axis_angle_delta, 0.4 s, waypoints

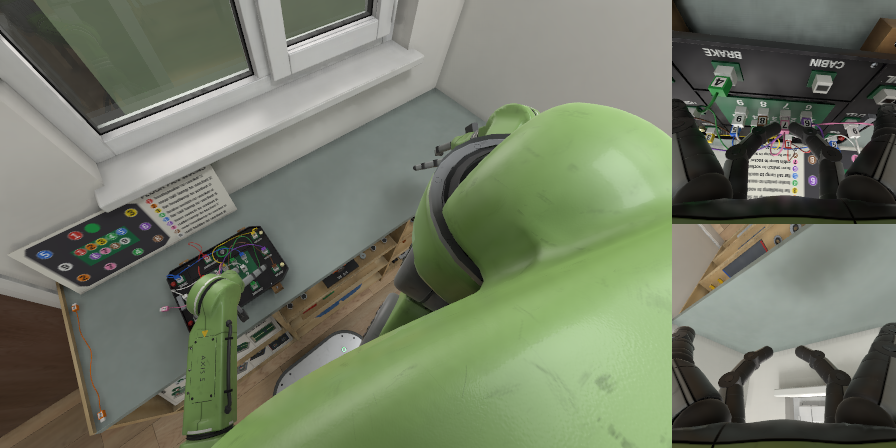R 322 -622 209, 44 -24 -87, 48 88 0, 126, tips 18 -98 131, 18 104 128, -18 21 146, -18 -22 147. L 441 67 51, 47 1 -88, -5 100 -2, 126, tips 18 102 129, 18 -104 128, -18 -11 146, -18 13 147. Base. Camera 83 -41 789, 39 -29 -87, -60 -80 0

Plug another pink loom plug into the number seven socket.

right position: 0.0 0.0 0.0; thumb: 0.0 0.0 0.0; index: 0.0 0.0 0.0; middle: 0.0 0.0 0.1; ring: 0.0 0.0 0.0
left position: 0.0 0.1 -0.4; rotation: 0.32 0.95 -0.04 0.3; middle: 0.1 0.6 -0.3; ring: -0.2 -0.6 -0.3
base: 0.0 0.0 0.0
